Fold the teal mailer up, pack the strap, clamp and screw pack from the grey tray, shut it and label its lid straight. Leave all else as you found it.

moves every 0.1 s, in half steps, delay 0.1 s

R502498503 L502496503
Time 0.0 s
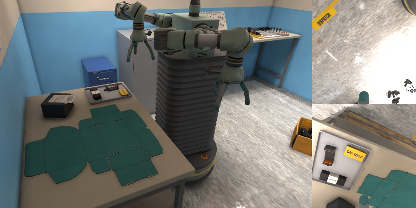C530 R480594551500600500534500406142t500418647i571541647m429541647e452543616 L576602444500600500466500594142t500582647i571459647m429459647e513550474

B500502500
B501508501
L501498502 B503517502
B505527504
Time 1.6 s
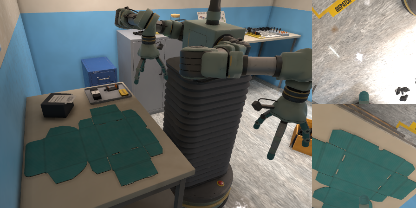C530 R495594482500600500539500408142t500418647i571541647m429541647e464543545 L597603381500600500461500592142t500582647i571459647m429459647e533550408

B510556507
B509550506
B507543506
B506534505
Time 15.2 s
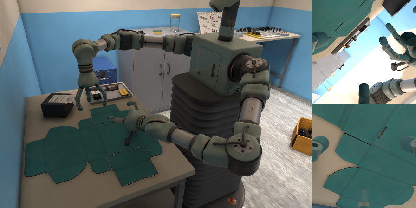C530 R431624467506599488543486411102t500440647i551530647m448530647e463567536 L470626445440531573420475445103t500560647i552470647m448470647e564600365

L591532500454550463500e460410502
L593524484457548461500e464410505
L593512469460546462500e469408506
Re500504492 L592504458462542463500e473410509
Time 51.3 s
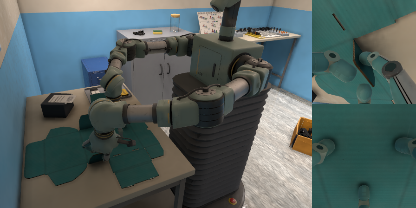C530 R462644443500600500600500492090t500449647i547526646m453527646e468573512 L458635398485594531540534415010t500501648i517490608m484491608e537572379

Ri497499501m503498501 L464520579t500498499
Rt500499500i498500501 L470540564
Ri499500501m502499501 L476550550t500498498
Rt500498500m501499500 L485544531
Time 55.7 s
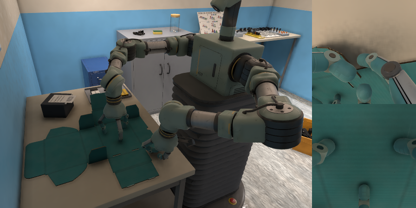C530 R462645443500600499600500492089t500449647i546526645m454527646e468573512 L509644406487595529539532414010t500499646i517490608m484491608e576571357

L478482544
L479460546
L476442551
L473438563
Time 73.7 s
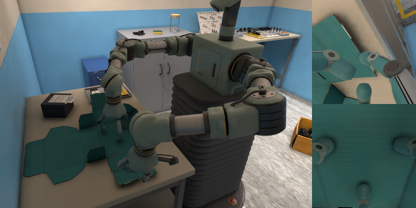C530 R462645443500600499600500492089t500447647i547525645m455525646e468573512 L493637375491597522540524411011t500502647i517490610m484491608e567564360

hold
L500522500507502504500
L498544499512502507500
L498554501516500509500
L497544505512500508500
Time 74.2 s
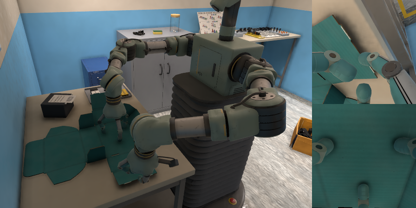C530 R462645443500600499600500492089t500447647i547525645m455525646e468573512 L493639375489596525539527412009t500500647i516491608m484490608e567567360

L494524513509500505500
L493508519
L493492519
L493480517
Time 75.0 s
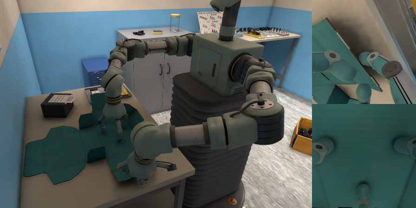C530 R462645443500600499600500492089t500447647i547525645m455525646e468573512 L490642379486594532537534414009t500500647i516491608m484490608e567570360

L488454528
hold
hold
Lt500498499
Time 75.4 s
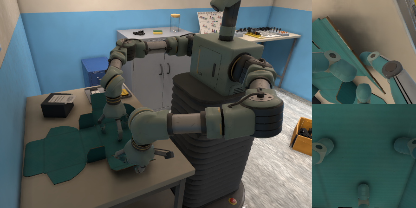C530 R462645443500600499600500492089t500447647i547525645m455525646e468573512 L489635383486594531537534414010t500501647i516491608m484490608e566566361

hold
hold
L493480517
L488460530t500498498
L482442543t500497498
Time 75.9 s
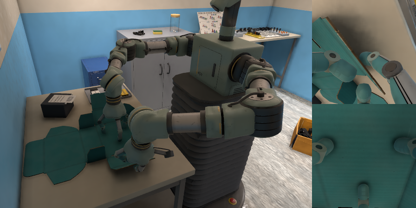C530 R462645443500600499600500492089t500447647i547525645m455525646e468573512 L488633384486594532538534414010t500501647i516491608m484490608e566566361

L481438549
L479442554
L476448560500498500500e468466520
L472450565
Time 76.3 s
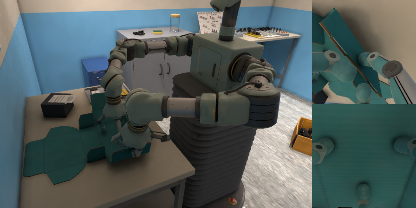C530 R462645443500600499600500492089t500447647i547525645m455525646e468573512 L485624391486594531538534414009t500500646i516491608m484490608e563561362

L469452570
L462460589t500499500
L452468609
L447486618
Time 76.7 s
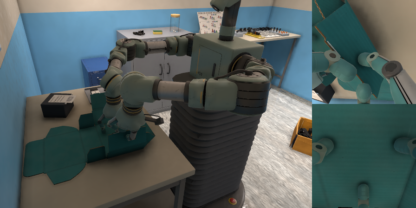C530 R462645443500600499600500492089t500447647i547525645m455525646e468573512 L480616403486594531538534414009t500499646i516491608m484490608e557556366

L451502611
L464514581
L478508552498500499500
L493478517491500495500t500500501
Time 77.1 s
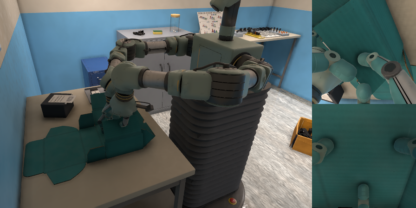C530 R462645443500600499600500492089t500447647i547525645m455525646e468573512 L473616419486594531538534414010t500499646i516491608m484490608e546555374

L505444491481500493500
L514416471472500488500
L519410460469500485500t500500499
L515434467475500487500t500501499
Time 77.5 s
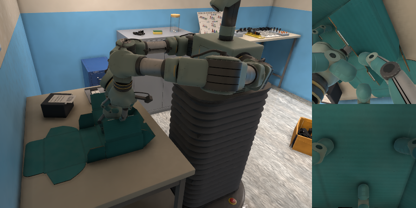C530 R462645443500600499600500492089t500447647i547525645m455525646e468573512 L473608418490597521539523411009t500499647i516491608m484490608e543548378

L510462480
hold
hold
L500500500
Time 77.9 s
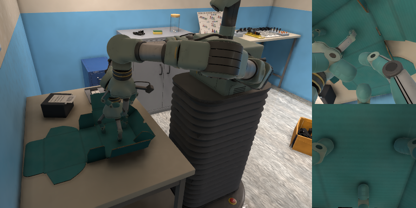C530 R462645443500600499600500492089t500447647i547525645m455525646e468573512 L475602415495599513540514409009t500500646i516491608m484490608e543540382

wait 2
Lt500499498i493504503m507504503
Lt500513503
Lt500513503i502499506m506503503
Lt500513502i510494509m502501505
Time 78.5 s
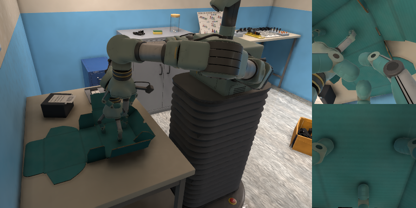C530 R462645443500600499600500492089t500447647i547525645m455525646e468573512 L475602415495599513540514409004t500503646i512493611m488493611e543540382

Lt500513501i510494509m500500505
Lt500513501i511494508m499500506
Lt500513501i512493507m498499506
Lt500512500i512493506m498499506
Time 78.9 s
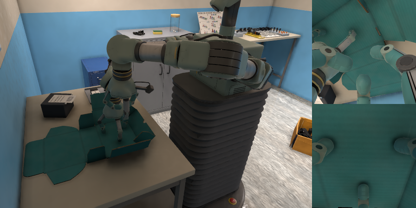C530 R462645443500600499600500492089t500447647i547525645m455525646e468573512 L475602415495599513540514409020t500519649i520488620m490494616e543540382

Lt500512499i513492505m498499506
Lt500512499i511494504m498499506
Lt500507499i509495504m498499506
Lt500503498i506496504m497499506
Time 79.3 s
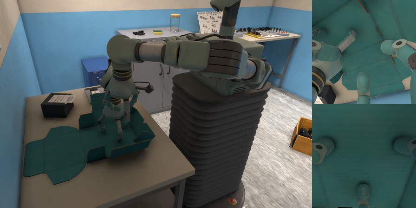C530 R462645443500600499600500492089t500447647i547525645m455525646e468573512 L475602415495599513540514409044t500535649i535480628m488493623e543540382

Lt500500498i505497504m497498505
Lt500498498i505497503m497498505
L482504489495506505500t500497498i505497503m497498505
L451514468484514512500t500496498i505497503m496498505
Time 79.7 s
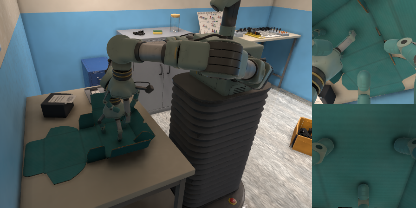C530 R462645443500600499600500492089t500447647i547525645m455525646e468573512 L475602415495599513540514409056t500539647i544474633m484491631e543540382

L418526449476524518500t500494498i505497503m496498505
L401534438469528523500t500493497i505497503m496498505
L401546438469530525500t500496499i505497502m496498505
L409562445466530526500t500500501i505497502m496498504
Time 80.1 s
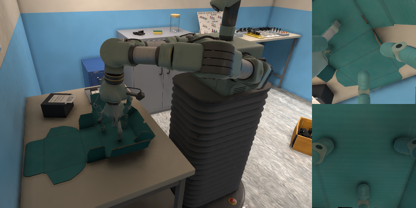C530 R462645443500600499600500492089t500447647i547525645m455525646e468573512 L464605408488599504530507405060t500532644i551470637m479488638e539542385

L428586458471528523500t500503502i506497502m495497504
L451610474476522518500t500504502i506497502m495497504
L475622487484514512500t500504502i506497501m495497504
L488618497i506497501m496497503
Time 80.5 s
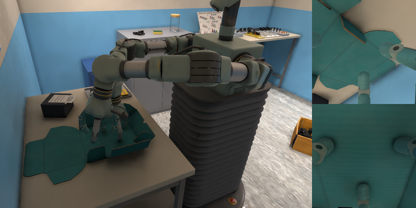C530 R462645443500600499600500492089t500447647i547525645m455525646e468573512 L451618399475596490514494401071t500533645i558467639m473485643e533550387

L496590499i506497501
L500554500i506497501m499499501
Li506496500
L501504502i506496500
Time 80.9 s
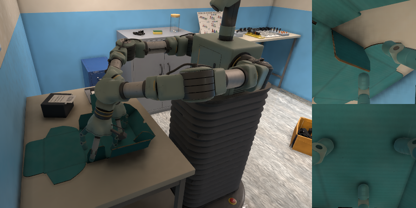C530 R462645443500600499600500492089t500447647i547525645m455525646e468573512 L449634399472595487512490401082t500536647i565463641m469482646e531560386

Li506496499
Li506496499
Lt500490500i506497499m508505500
Lt500488502i506497499m507504502
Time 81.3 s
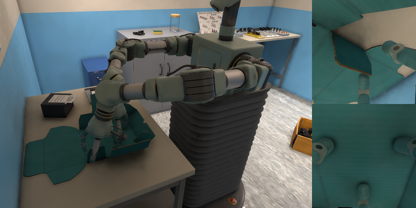C530 R462645443500600499600500492089t500447647i547525645m455525646e468573512 L449635399471595487512490401087t500536647i572458640m469482647e531560386

Lt500486501i506497498m515509495
Lt500484499i506497498m516510493
Lt500481496i506497498m516509493
Lt500481494i505497498m513507495
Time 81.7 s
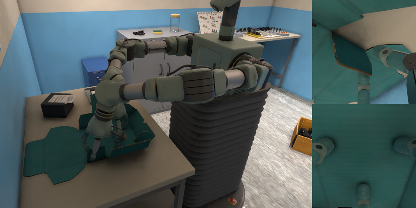C530 R462645443500600499600500492089t500447647i547525645m455525646e468573512 L449635399471595487512490401071t500520648i580454638m483490643e531560386

Lt500486495i505497497m512507495
Lt500488494i505497497m512507494
Lt500483491i505497497m511509493
Lt500480489i504497497
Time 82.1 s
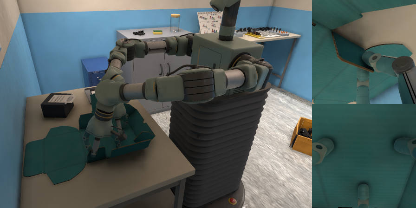C530 R462645443500600499600500492089t500447647i547525645m455525646e468573512 L449635399471595487512490401062t500506645i587450635m492493641e531560386

Li504497497
Lt500483490m510512492
Lt500485490m510514491
hold
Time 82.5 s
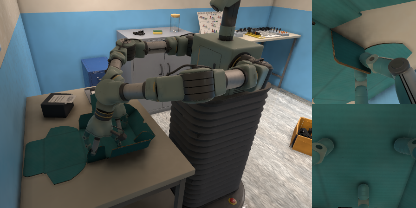C530 R462645443500600499600500492089t500447647i547525645m455525646e468573512 L449635399471595487512491401065t500502645i593446631m493490642e531560386

hold
L506500502501500498500
L508498502501500496500
L511494505502500494500
L516490509502500492500
L520488512503500488500
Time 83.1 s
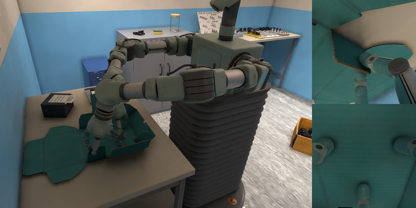C530 R462645443500600499600500492089t500447647i547525645m455525646e468573512 L449634399472595488511491401065t500502645i593446631m493490642e531560386

L525486515506500487500
L529484516507500481500
L532484519510500480500
L534486520511500476500
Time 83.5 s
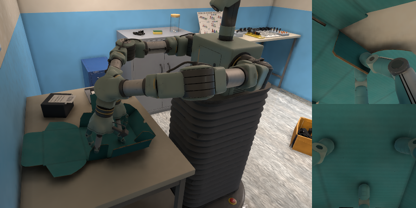C530 R462645443500600499600500492089t500447647i547526645m455526646e468573512 L452632400476597490511492401065t500502645i593446631m493490642e531558386

L535488524511500476500
L536492526511500474500
L538496527512500472500
L538502527514500471500
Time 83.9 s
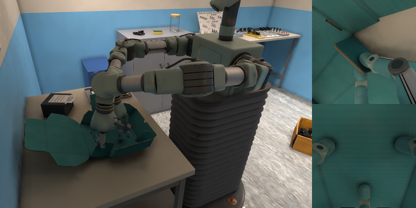C530 R462645442500600499600500493090t500448647i548526645m455527646e468573512 L457630403488599495510496401065t500502645i593446631m493490642e530556388

L538506529515500469500
L536514528514500471500
L534518528511500474500
L531522525510500478500
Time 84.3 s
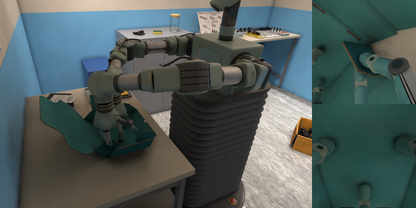C530 R462645443500600499600500493090t500448647i548526645m455527646e468573512 L464630407505600502510502401065t500502644i593446631m493490642e528556391

L527522522507500483500
L519518513505500489500
hold
hold
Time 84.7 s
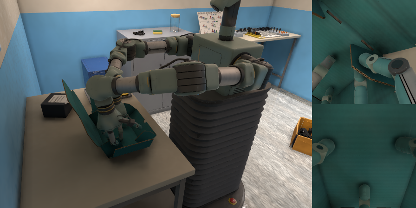C530 R462645443500600499600500493090t500448647i548526645m455527646e468573512 L468633411515599506510505401064t500501644i593446631m493490641e526558393

hold
L501504502501500498500
hold
hold
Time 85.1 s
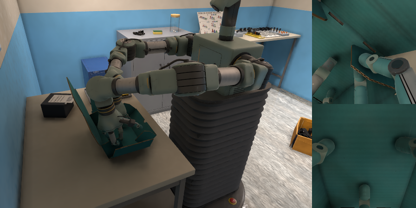C530 R462645443500600499600500493090t500448647i548526645m455527646e468573512 L468633411516599507510505401064t500501644i593446631m493490641e526559393

hold
R506478508
R510436509500500500500
R522400512500486500500 L503504503
R535384516500472500500i500501501m499501501
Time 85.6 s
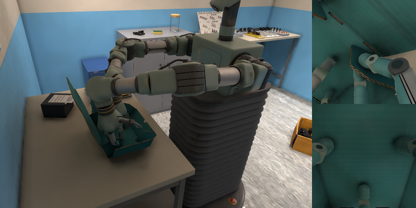C530 R462643443500600500600500493091t500446647i547527646m454527646e467572513 L468633411516598507510505401064t500500644i593446631m494489641e526558393

R560404522500458500500m499501500
R579428530500454500500
R594456536500452500500
R599476541500452500500
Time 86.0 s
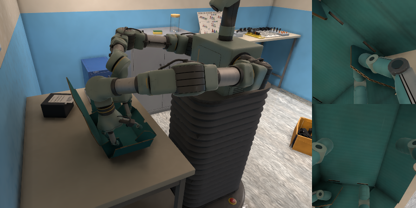C530 R470626446500600499599500512093t500446647i547528647m453528647e467560516 L468633411516598507510505401064t500500644i593446631m494489641e526558393

R596506542501454498500
R586534542501458498500
R562570531501470498500
R533588517
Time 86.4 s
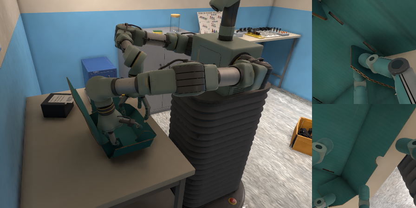C530 R485625452500600499593500537093t500446647i547528647m453528647e467558520 L468633411516598507510505401064t500500644i593446631m494489641e526558393

R495562495
R467520477
R451484466
R449472466m500499500
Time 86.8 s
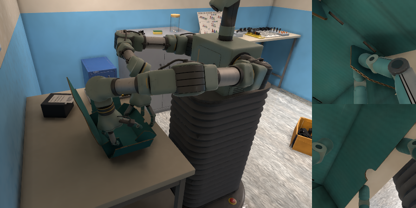C530 R487636453501600500590499544093t500446647i547528647m453528647e466565519 L468633411516598507510505401064t500500644i593446631m494489641e526558393

R454476469i500499500
R458482472
R465490476i500498499m499497500
R472494480 L506506502
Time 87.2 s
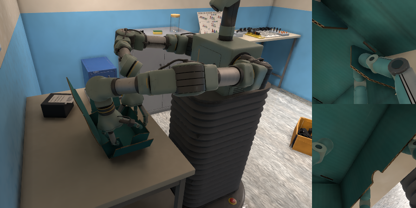C530 R480633448501600500590499544094t500446647i548529647m453529646e467562516 L468633411516598507510505401064t500500644i593446631m494489641e526558393

Rm499496500 L514518504499496504500
R491498494i498497500 L523528508495494509500
L522530510491494516500
Rm498495500 L518522511490496520500e522498473
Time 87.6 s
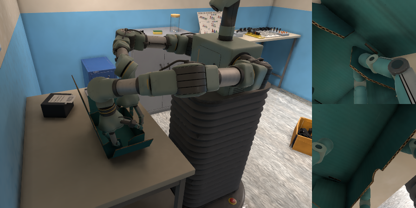C530 R476632446501600500590499544093t500446647i548528646m454529646e468562515 L469635411514599506512505401064t500500644i593446631m494489641e527559391

R499496498499502502500i498498501m498494501 L510516509493500517500i496503505
Li492507509
Rm497490500 L507512506497502505500i491507509m511513491
Rm496488500 L507512506i490507510
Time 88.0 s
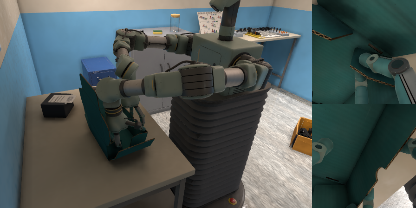C530 R476633446501600500589499545094t500446647i548527646m456535647e468562515 L470636412506600504514503401068t500501644i598443626m492490642e531557387

Ri498499500m496487500
Rm496486500 Li490507510m512512491
R500496500498502501500m495485500 L507512504498502499500
R509500505498498499500m495484499 L505510503503502490500
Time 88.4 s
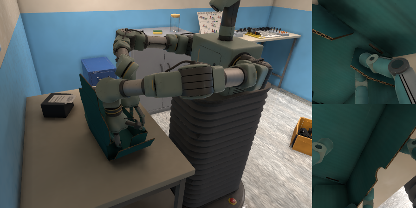C530 R476633446500600500589499545093t500446647i547527647m456535647e468562514 L470636412507600504514503401068t500501644i597443627m492491642e530557387

R511502507498496499500m495484499 L503508503509502482500
R511502505500496500500i501501500m494485499 L499506502513502475500
R504498501m495490499 L499506502514502477500i495504505
R495496495500498500500m495492499 Li496503504
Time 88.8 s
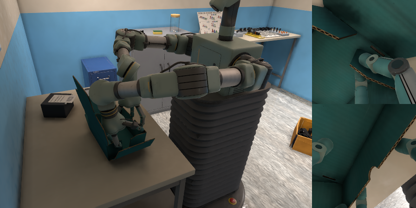C530 R478633446500600500588500548090t500446647i546526647m452521646e467562515 L470636412517598510514507401061t500501644i590449635m493490641e528559391

R487494486m497496500
R484494481m497498500
R483494479m498500500
R483494479m497500500
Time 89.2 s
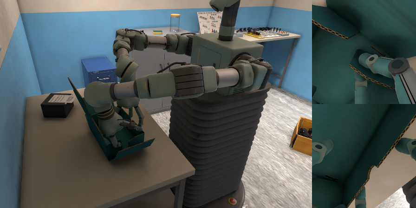C530 R476633445501600500587499549091t500446647i547527647m451520646e468562514 L470636412520597512514509401060t500501644i587450637m492490641e525561393

R484496481
R486496484m496495500
hold
R492496492m494491500 Li502499498
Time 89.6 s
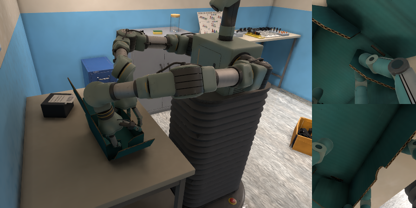C530 R474632442501600500587499550094t500446647i548529647m454531647e469562512 L470636412521597512514510401058t500501644i586451638m492490641e525561393

Li503498498
Ri499497500 Li504498497
Ri499496500m494489499
Rm494488499
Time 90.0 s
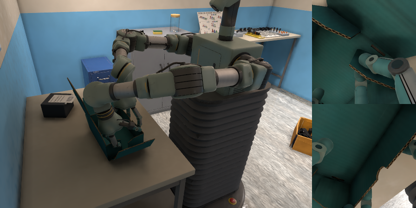C530 R474632442501600500587499550094t500446647i548530647m454532647e469562511 L469636412521597513514510401058t500501644i586451639m493490641e525561394

R497496495i499495500m493487499
R506496502499502502500 L509510506
R516496509m493486499
R524498513498500501500i499495500m492486499 L509510506503500495500
R525500515m492487499 L507508506505500491500i502499498
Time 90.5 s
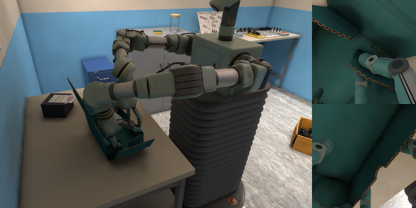C530 R474632443501600501587499550092t500446647i547527647m454528646e469562512 L470636412521597513514510402058t500501644i585452640m493490641e525561394

R518500511i500501500m494491499 L507508506505500489500
Rm495492499
R499496498i500503500m496495500
R490494491m497497500
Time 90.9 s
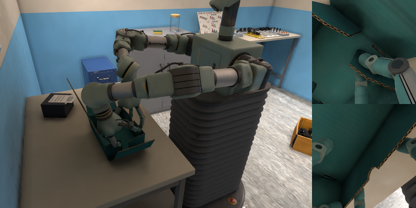C530 R477633445500600500586500550092t500446647i547526647m449519646e468562514 L470636412524596514515510402056t500501644i583453641m492490641e524561395

R485494486m498498500
R481496485m499499500
R485498488m499498500
R487498488m499498500
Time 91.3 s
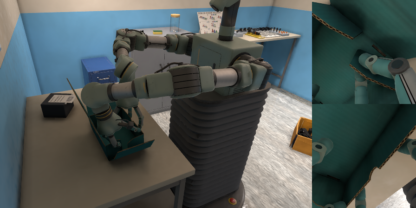C530 R476632443501600500586500551093t500446647i547527647m449523646e468562512 L470636412524596514515510402056t500501644i583453641m492490641e524561395

Rm501498500 Li502499499
Li503499498
Ri499497500m500495500 L509510506503502497500
R499496498499502502500
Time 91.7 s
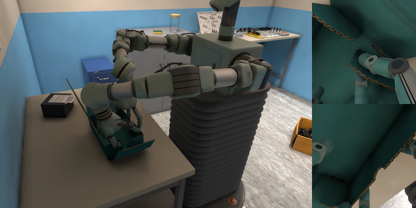C530 R474632442501600500586499550095t500446647i548530647m451529647e469562511 L469636412524596514515511402055t500501644i581453642m492490641e524562396

Ri498496500m500493500
Ri498495500 Li504500498
R504498501
R516498509i497495500m500492500
R526498517i497495500
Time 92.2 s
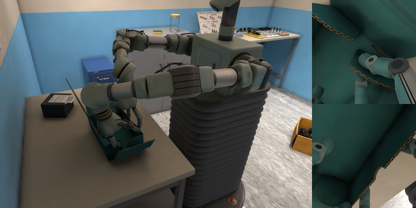C530 R474632442501600500586500550095t500446647i549529647m452529647e469562511 L469636412524596514515511402055t500501644i582453642m492490641e524562395

R534502521500502500500i497495500
R530502520i499498500m500495499
R519502513i500502500m500497499
R510500509500502500500m500498499
